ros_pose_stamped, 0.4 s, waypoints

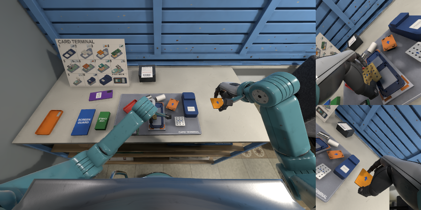R 423 -265 197, 1 0 -100, 100 1 1, 34, tips 14 13 125, 15 80 126, 7 43 68. L 436 33 74, -3 0 -100, -100 -4 3, 32, tips 16 -13 110, 17 -77 108, 6 -45 64. Base. Head 0 54. Camera 119 -1 599, 58 0 -81, 0 -100 0
right_pose: {position: {x: 0.4233, y: -0.2650, z: 0.1967}, orientation: {x: 0.702, y: 0.712, z: 0.006, w: 0.004}}
right_gripper: {position: 0.0340}
right_thumb: {thumb_x: 0.0143, thumb_y: 0.0128, thumb_z: 0.1248}
right_index: {index_x: 0.0148, index_y: 0.0803, index_z: 0.1256}
right_middle: {middle_x: 0.0067, middle_y: 0.0434, middle_z: 0.0683}
left_pose: {position: {x: 0.4356, y: 0.0327, z: 0.0738}, orientation: {x: 0.722, y: -0.692, z: -0.009, w: 0.012}}
left_gripper: {position: 0.0324}
left_thumb: {thumb_x: 0.0156, thumb_y: -0.0133, thumb_z: 0.1101}
left_index: {index_x: 0.0165, index_y: -0.0769, index_z: 0.1076}
left_middle: {middle_x: 0.0065, middle_y: -0.0445, middle_z: 0.0638}
base: {forward: 0.0000, left: 0.0000, turn_left: 0.000}
head: {pan: 0.001, tilt: 0.949}

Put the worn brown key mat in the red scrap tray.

right_pose: {position: {x: 0.4237, y: -0.2647, z: 0.1975}, orientation: {x: 0.697, y: 0.717, z: 0.006, w: 0.006}}
right_gripper: {position: 0.0195}
right_thumb: {thumb_x: 0.0143, thumb_y: 0.0169, thumb_z: 0.1247}
right_index: {index_x: 0.0150, index_y: 0.0765, index_z: 0.1254}
right_middle: {middle_x: 0.0067, middle_y: 0.0434, middle_z: 0.0690}
left_pose: {position: {x: 0.4806, y: 0.1127, z: 0.0738}, orientation: {x: 0.743, y: -0.668, z: -0.024, w: 0.027}}
left_gripper: {position: 0.0168}
left_thumb: {thumb_x: 0.0157, thumb_y: -0.0203, thumb_z: 0.1091}
left_index: {index_x: 0.0171, index_y: -0.0716, index_z: 0.1061}
left_middle: {middle_x: 0.0065, middle_y: -0.0444, middle_z: 0.0638}
base: {forward: -0.0005, left: 0.0000, turn_left: 0.000}
